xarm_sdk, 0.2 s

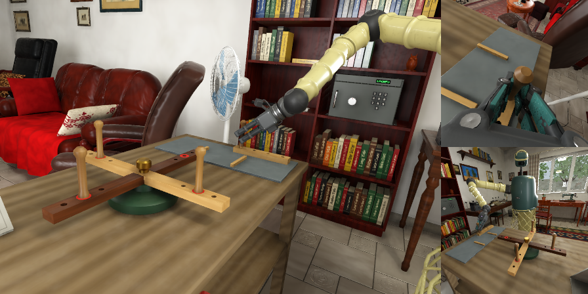R 805 -134 856, 74 17 -65, 23 -97 0, 14. Base. Camera 349 793 1124, 49 -82 -30, -85 -53 7
arm.set_servo_cartesian([805.2, -134.1, 856.2, -179.9, -49.7, 13.1])
arm.set_gripper_position(105)
base.move(0.0, 0.0, 0.0)

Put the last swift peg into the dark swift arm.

arm.set_servo_cartesian([805.6, -131.8, 880.2, -180.0, -49.7, 13.2])
arm.set_gripper_position(0)
base.move(0.0, 0.2, 0.0)
